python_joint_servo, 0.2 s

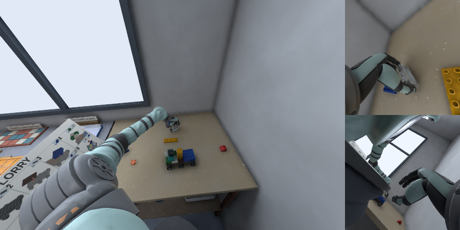R joints -33 33 -11 136 136 -58 -81, 198 -101 156, 29 82 -50, 17 47 87, 35, tips 13 16 104, 18 63 106, 4 64 105. L joints 27 49 -10 69 77 -63 1, 549 451 28, 0 0 -100, -98 20 0, 40, tips 13 -3 105, 13 -74 106, 5 -37 58. Torso joints 283. Base. Head 40 35. Camera 103 57 623, 58 53 -63, 64 -77 -5
right.servo_j([-0.573, 0.573, -0.195, 2.369, 2.378, -1.014, -1.409])
right.gripper.move(0.035)
right.move_thumb(0.013, 0.016, 0.104)
right.move_index(0.018, 0.063, 0.106)
right.move_middle(0.004, 0.064, 0.105)
left.servo_j([0.463, 0.858, -0.183, 1.208, 1.343, -1.091, 0.014])
left.gripper.move(0.040)
left.move_thumb(0.013, -0.003, 0.105)
left.move_index(0.013, -0.074, 0.106)
left.move_middle(0.005, -0.037, 0.058)
torso.move(0.283)
base.move(0.000, 0.000, 0.000)
head.move(0.698, 0.612)

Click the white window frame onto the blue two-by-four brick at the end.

right.move_thumb(0.013, 0.015, 0.104)
left.gripper.move(0.025)
left.move_thumb(0.013, -0.015, 0.105)
left.move_index(0.013, -0.063, 0.106)
left.move_middle(0.005, -0.037, 0.055)
